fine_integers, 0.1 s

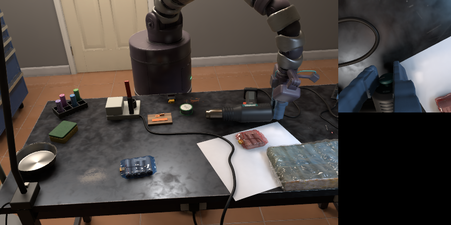R 592 -245 31, -4 8 -100, 36 -93 -9, 29. Camera 659 -1314 737, -36 75 -56, 91 40 -5
59197,-24457,3081,-30045,-5688,419,2888

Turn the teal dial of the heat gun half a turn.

59125,-24375,3369,-31105,-5834,315,2583
